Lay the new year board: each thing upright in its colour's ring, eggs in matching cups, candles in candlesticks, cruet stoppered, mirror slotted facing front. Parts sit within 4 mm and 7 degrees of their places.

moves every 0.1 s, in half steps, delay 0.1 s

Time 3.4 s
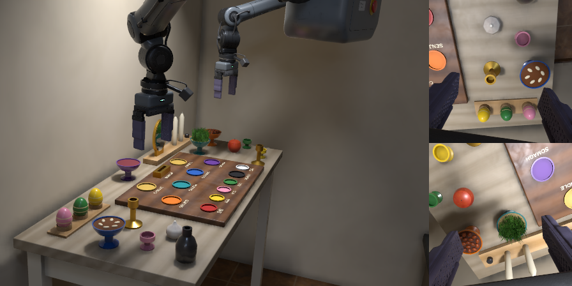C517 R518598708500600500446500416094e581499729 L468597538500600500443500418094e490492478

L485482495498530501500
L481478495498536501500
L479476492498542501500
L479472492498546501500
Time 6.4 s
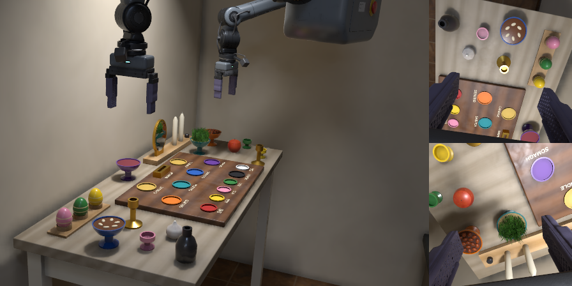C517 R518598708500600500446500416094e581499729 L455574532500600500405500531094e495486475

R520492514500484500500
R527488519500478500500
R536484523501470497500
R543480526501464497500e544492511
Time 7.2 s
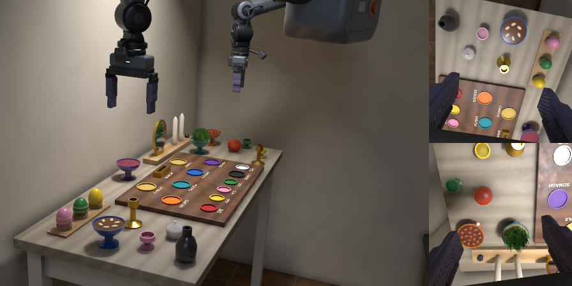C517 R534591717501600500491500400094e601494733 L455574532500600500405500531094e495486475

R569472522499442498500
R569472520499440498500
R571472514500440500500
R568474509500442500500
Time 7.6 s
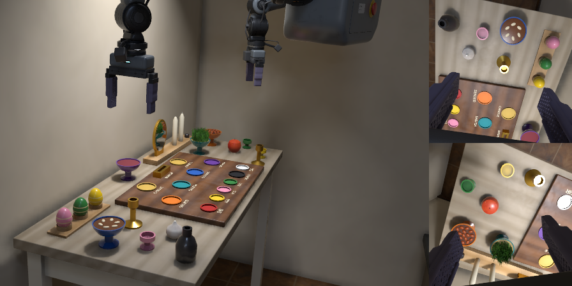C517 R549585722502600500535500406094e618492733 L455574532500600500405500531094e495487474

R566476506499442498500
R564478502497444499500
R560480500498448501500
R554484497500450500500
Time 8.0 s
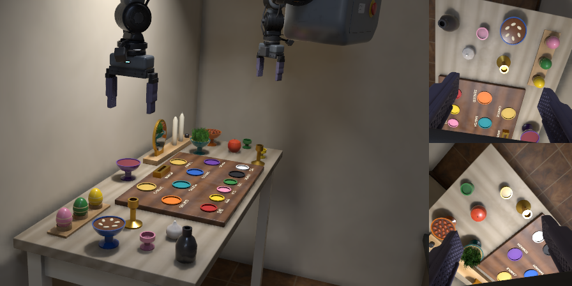C517 R564579723501600500571499430094e634491730 L455574532500600500405500531094e495487474

R547486493500454500500
R540488493498460501500
R535490493498468501500
R526492494500474500500
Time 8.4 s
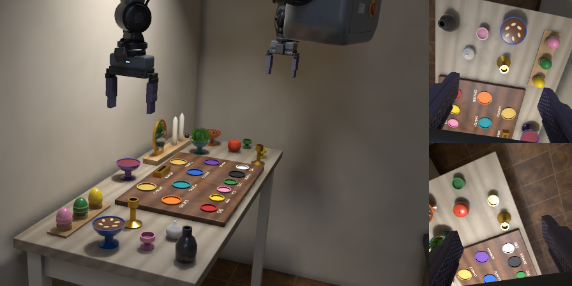C517 R574576722500600500590500457094e645492726 L455574532500600500405500531094e495487474

R520494495500480500500
R512496497500488500500
R506498499500494500500
hold
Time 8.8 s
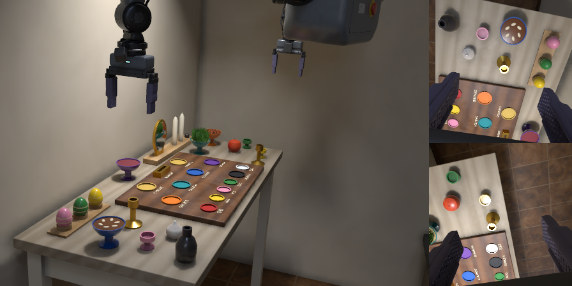C517 R578575721500600500595500469094e648492724 L455574532500600500405500531094e495487474

hold
hold
R500508500 L500508500
R500522500e498514501 L500522500e498516501
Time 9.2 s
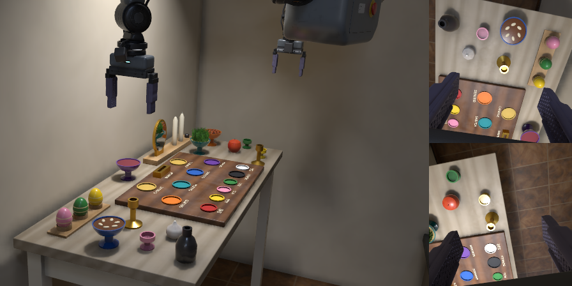C517 R578576721500600500595500469094e648492724 L455575532500600500405500531094e495487475

R499536498e500532500 L500536500e498532501
R499546498e500542500 L501546502e498542501
R500550500e500542500 L501550502e498544501
R501544502e500540500 L498544501e500542500
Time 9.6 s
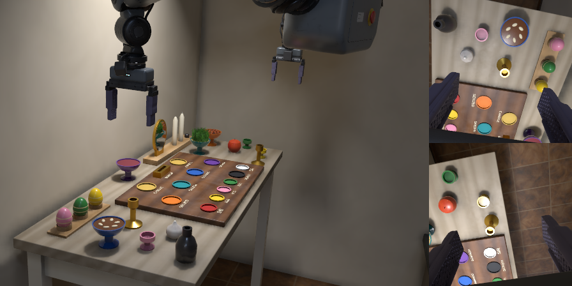C517 R578585721500600500595500469094e648500724 L455585532500600500405500531094e494495475

R500538500e500540500 L500538500e500538500
R500540500e500540500 L500540500e500540500
R500540500e500540500 L502542499e500540500
R500538500e502540499 L500538500e500540500
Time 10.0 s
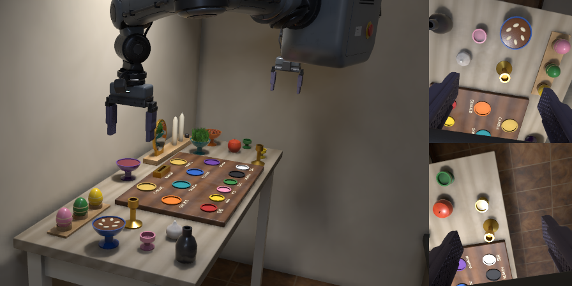C517 R578594721500600500595500469094e648509724 L455594532500600500405500531094e494504475

R500538500e502540499 L500538500e500540500
R500540500e500540500 L500540500e500540500
R500538500e500540500 L500538500e500540500
R500528500e502540499 L500528500e502538499
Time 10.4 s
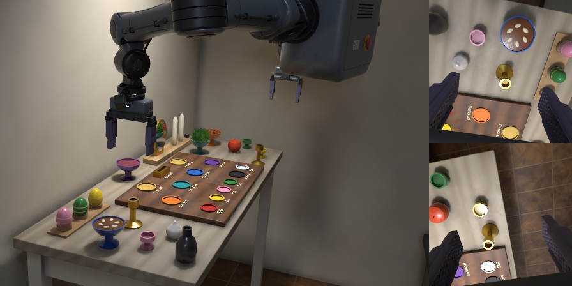C517 R578603721500600500595500469094e648518724 L455602532500600500405500531094e495513475

R500514500e503524498 L500512500e502524499
L500502500
hold
hold
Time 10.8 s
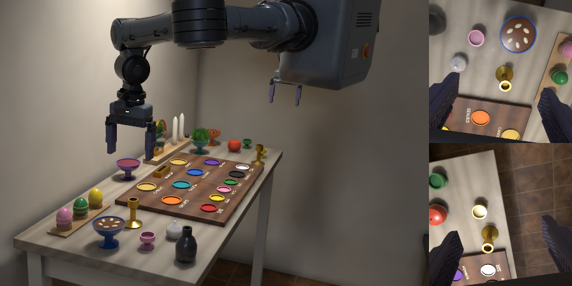C517 R578605721500600500595500469094e648521724 L455604532500600500405500531094e495516475

hold
R492512507500500500495 L505516497500504500495
R481526516 L511534491500510500500
R469544527 L520556486500516500500
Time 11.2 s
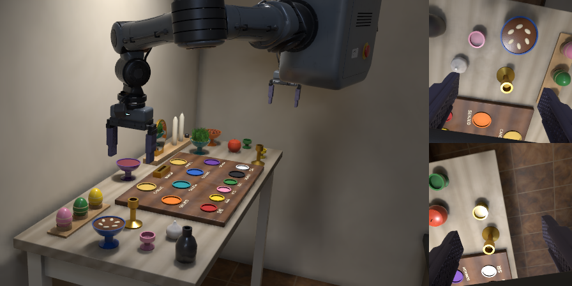C517 R576608722500600500595500469094e645521725 L456608531500600500406500535094e495516474

R457558534 L524572481500520500500
R453566539500500500495 L527582479502524499495
R450570541 L529586478502526499500
R451570543501502502495e432512519 L531588477500526500495
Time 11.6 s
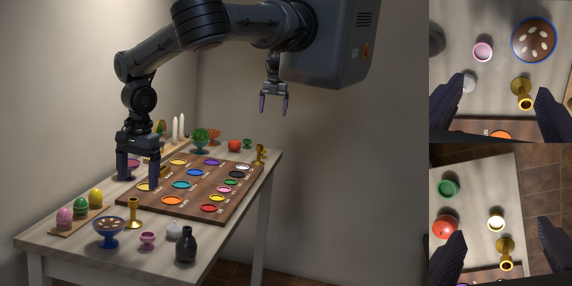C517 R566622731501600499595499469084e632524730 L462625527501600500414501551084e495517474

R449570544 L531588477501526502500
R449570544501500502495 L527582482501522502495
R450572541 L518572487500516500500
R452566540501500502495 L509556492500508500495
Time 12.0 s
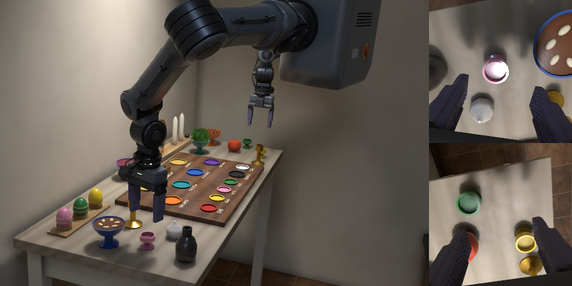C517 R554638740500600499595500469074e616528733 L468643523501600500423501564074e493522476

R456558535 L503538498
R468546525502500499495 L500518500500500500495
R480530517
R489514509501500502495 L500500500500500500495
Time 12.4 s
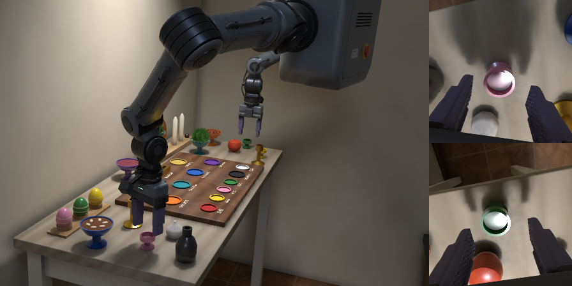C517 R547648746500600500595500469064e604534733 L468649522500600500424500565064e492524477

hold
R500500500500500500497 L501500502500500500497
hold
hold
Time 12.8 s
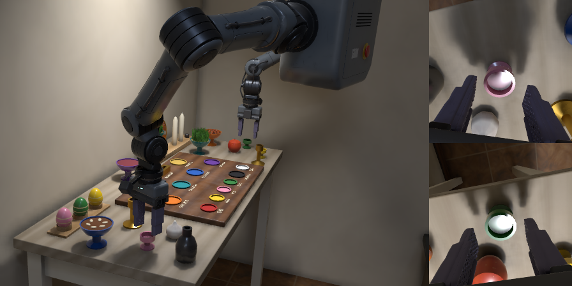C517 R547648746500600500595500469056e604534732 L468649522500600500424500565056e492525477

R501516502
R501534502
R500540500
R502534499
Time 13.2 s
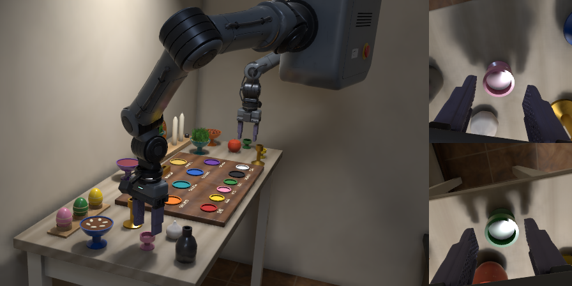C517 R547654747500600500595500469056e602537732 L468649522500600500424500565056e492525477

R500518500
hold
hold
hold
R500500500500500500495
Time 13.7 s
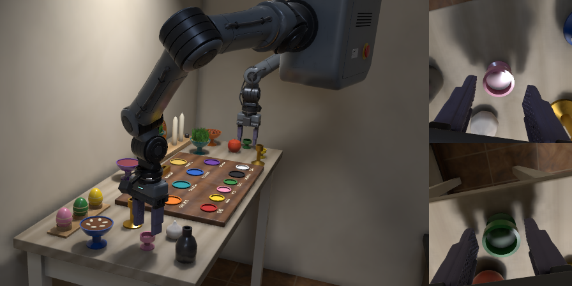C517 R547657747500600500595500469056e601539731 L468649522500600500424500565056e492525477

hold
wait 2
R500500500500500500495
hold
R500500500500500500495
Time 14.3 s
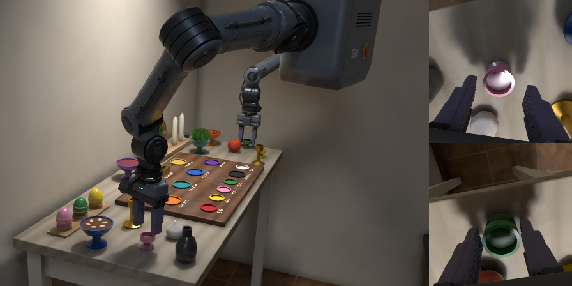C517 R547657747500600500595500469046e601539731 L468649522500600500424500565056e492525477

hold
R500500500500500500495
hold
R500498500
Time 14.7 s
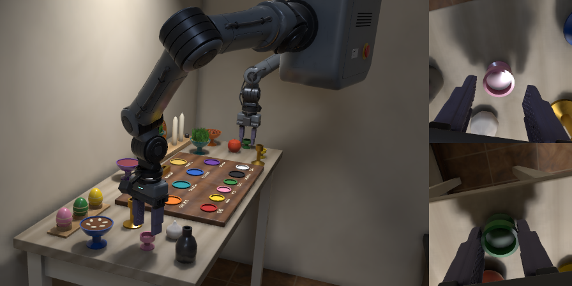C517 R547657747500600500595500469040e601539731 L468649522500600500424500565056e492525477

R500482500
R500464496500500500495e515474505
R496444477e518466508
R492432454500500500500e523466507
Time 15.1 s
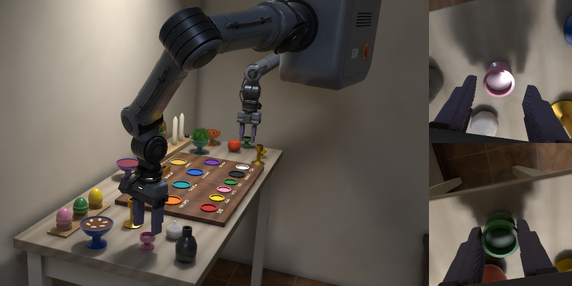C517 R547651746500600500595500469039e604534732 L468649522500600500424500565056e492525477

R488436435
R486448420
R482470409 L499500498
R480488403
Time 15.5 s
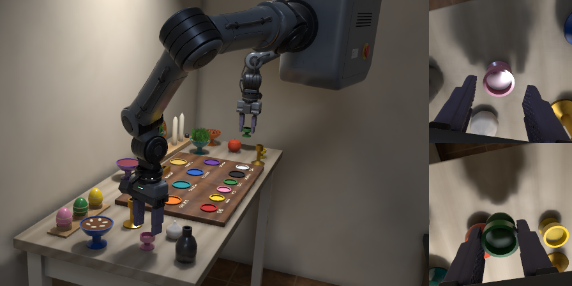C517 R544638730500600501595501469039e606530733 L468649522500600500424500565056e492525477

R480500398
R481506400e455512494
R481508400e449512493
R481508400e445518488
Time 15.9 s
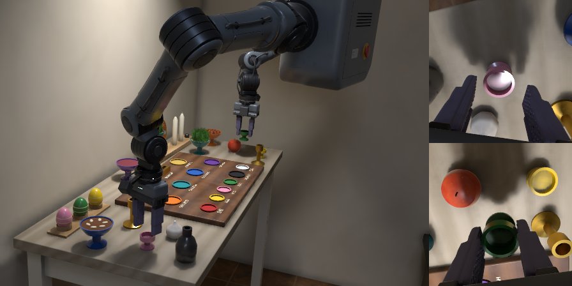C517 R539638708500600500595500469039e597533732 L468649522500600500424500565056e492524477

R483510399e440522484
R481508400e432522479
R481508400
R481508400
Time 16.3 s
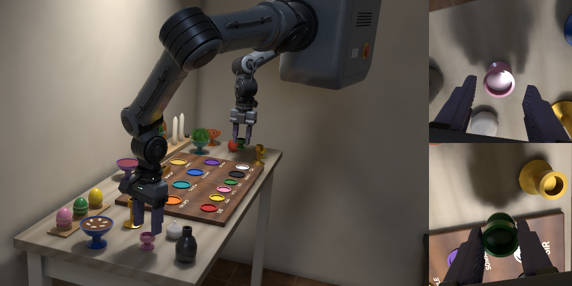C517 R535640686500600500595500469039e582538728 L468649522500600500424500565056e492525477

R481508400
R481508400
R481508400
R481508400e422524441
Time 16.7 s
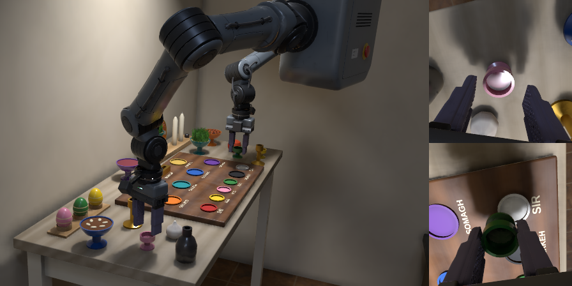C517 R531642663500600500595500469039e566545718 L468649522500600500424500565056e492525477

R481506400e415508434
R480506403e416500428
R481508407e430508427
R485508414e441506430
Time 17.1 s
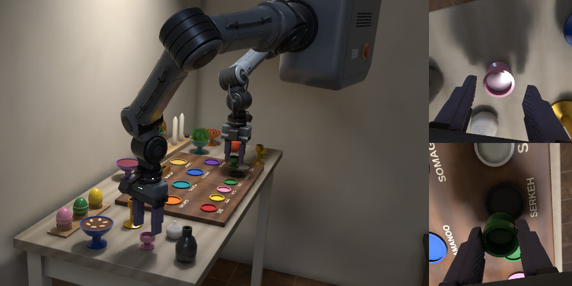C517 R527644641500600500595500469039e549547703 L468649522500600500424500565056e492525477

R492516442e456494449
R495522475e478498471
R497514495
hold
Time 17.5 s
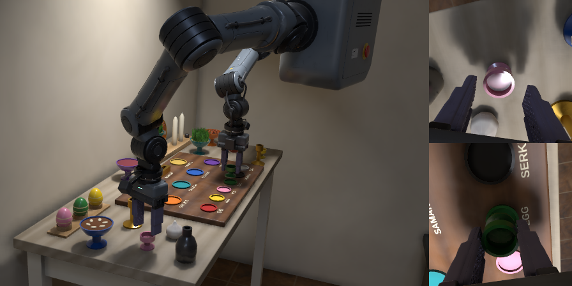C517 R525647631500600500595500469039e542547695 L468649522500600500424500565056e492524477

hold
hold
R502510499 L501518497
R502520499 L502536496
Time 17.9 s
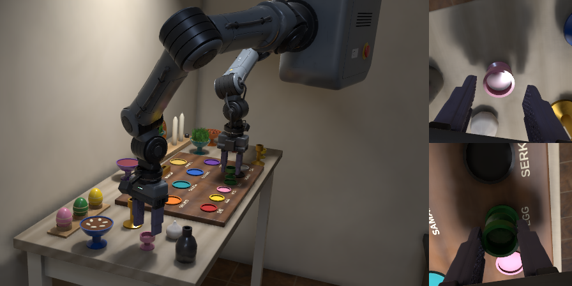C517 R525648631500600500595500469039e543548695 L468650522500600500424500565056e491525477

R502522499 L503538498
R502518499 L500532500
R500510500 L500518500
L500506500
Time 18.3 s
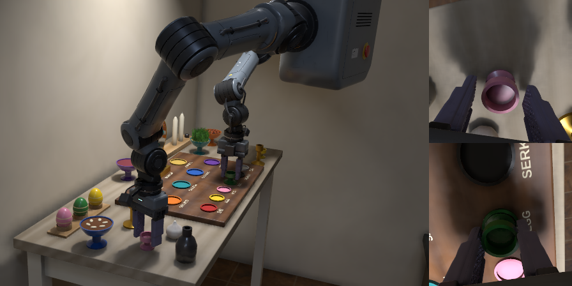C517 R525652631500600500595500469039e543550694 L469657522501600500424501565056e490530479

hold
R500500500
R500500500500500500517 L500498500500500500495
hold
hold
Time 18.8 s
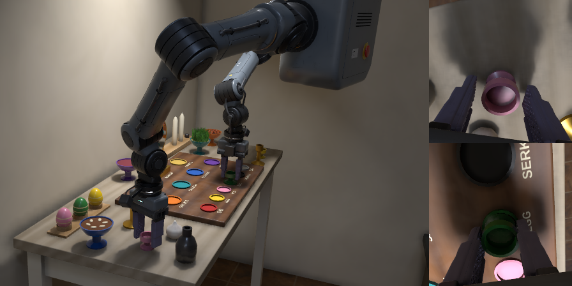C517 R525652631500600500595500469039e543550694 L469657522501600500424500565056e490529479

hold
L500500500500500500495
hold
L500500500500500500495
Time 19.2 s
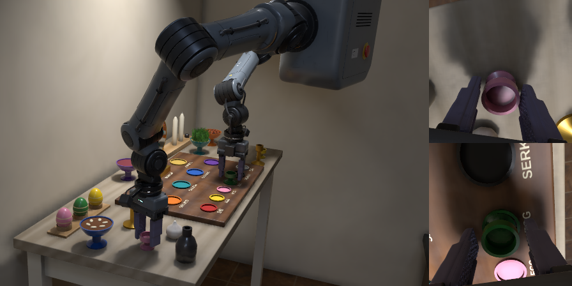C517 R525652631500600500595500469056e543550694 L469657522501600500424500565046e490529479

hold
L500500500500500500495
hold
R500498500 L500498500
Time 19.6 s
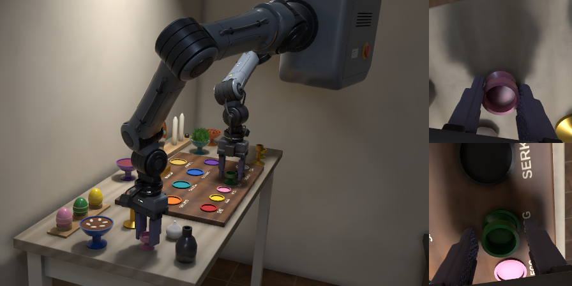C517 R525652631500600500595500469056e543550694 L469657522500600500424500565039e490529479

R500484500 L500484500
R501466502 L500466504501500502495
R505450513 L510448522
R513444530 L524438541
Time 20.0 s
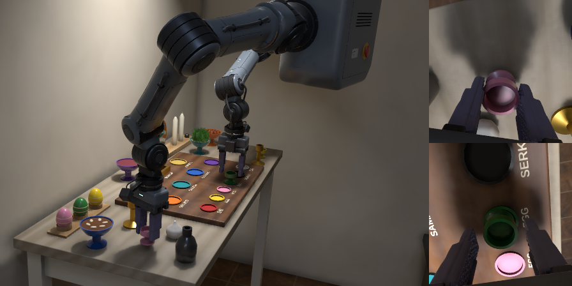C517 R526645632500600500595500469056e543546696 L470650524500600500424500565039e491525477

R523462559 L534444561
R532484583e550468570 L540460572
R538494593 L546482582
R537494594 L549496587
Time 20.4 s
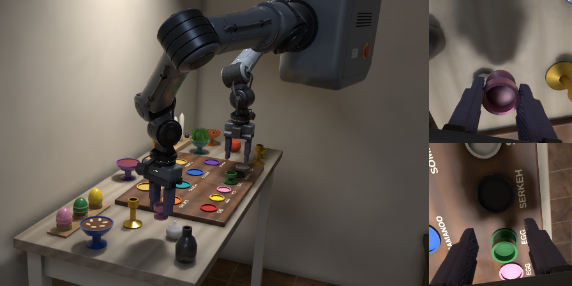C517 R532640648500600500595500469056e554539711 L478641539500600500424499565039e489528479

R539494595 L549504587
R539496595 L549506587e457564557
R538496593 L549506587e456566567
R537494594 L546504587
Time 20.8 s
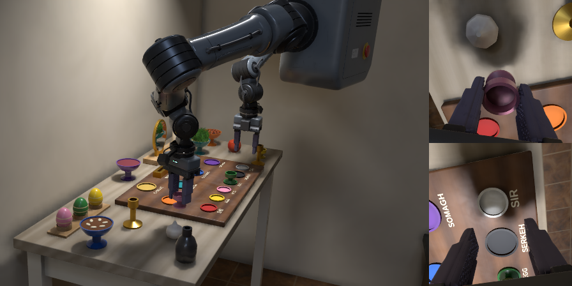C517 R540638669500600500595500469056e573534725 L489642558500600500424499565039e480542491

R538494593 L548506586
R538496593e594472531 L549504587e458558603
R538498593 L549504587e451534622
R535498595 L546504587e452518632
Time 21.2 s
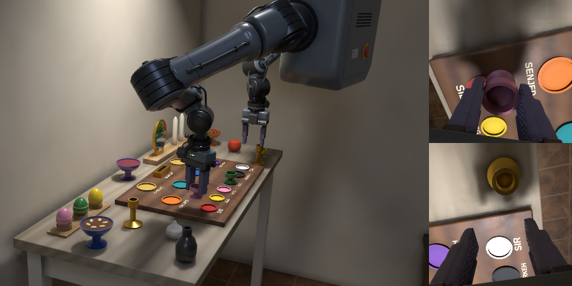C517 R549637690500600500595500469056e595528732 L500643578500600500424500565039e471554513

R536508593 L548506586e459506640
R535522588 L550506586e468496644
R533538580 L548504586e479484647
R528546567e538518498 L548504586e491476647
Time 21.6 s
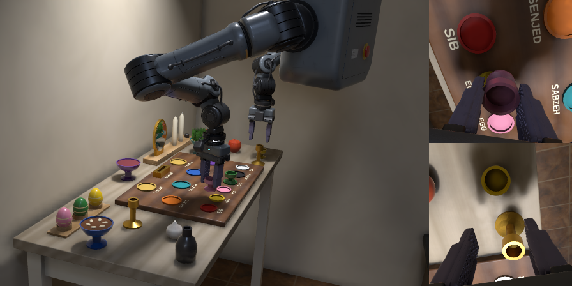C517 R556642709500600500595500469056e610527734 L510644597500600500424500565039e464554545

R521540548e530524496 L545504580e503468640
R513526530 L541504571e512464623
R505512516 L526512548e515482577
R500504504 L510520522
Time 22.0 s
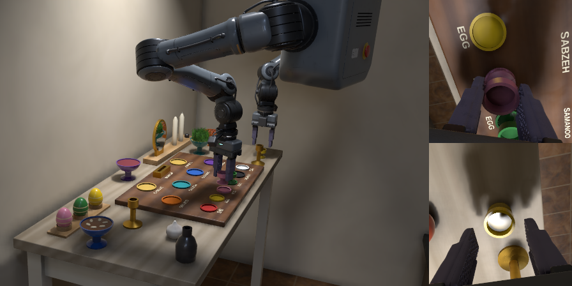C517 R560648717500600500595500469056e614531733 L519646612500600500424500565039e465548571

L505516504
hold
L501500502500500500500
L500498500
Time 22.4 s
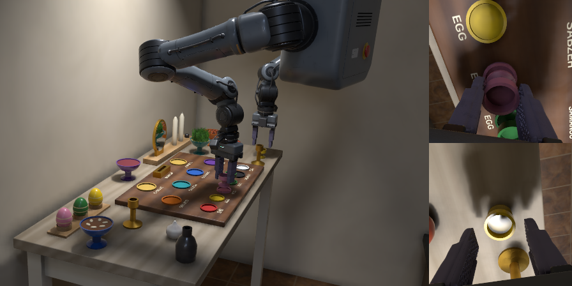C517 R560648717500600500595500469056e614531733 L519648613500600500424500565039e466549571

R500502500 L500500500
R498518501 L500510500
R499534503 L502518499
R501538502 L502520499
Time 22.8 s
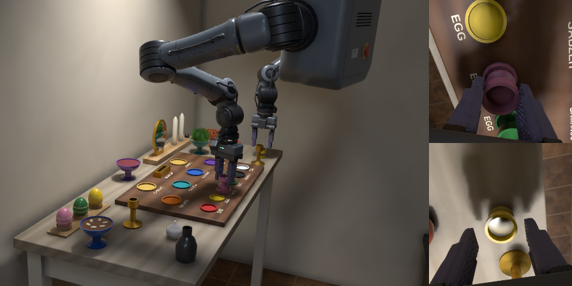C517 R560652717500600500595500469056e612533733 L519650613500600500424500565039e466550571

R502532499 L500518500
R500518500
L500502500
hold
